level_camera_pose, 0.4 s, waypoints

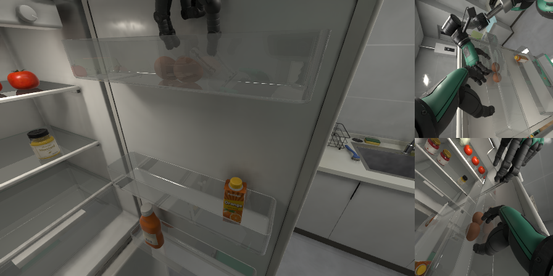R -27 -10 313, 4 95 32, -85 -14 51, 63, tips 15 8 125, 24 86 126, 6 86 126, -10 40 66, -21 39 59. L -190 -96 312, 7 85 52, -99 0 13, 64, tips 15 -8 124, 23 -86 126, 6 -86 126, -10 -40 66, -22 -39 59. Base. Head 0 28. Camera 1534, 0 47 88, 100 0 0
R493498328504595532415486551063t500500500i500500500m500500500r500500500l500500500 L453476328507585552401500513064t500500500i500500500m500500500r500500500l500500500 B500500500 E500500

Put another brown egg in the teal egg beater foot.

R494504328504595532415486551064 L452476328507585552401500513064
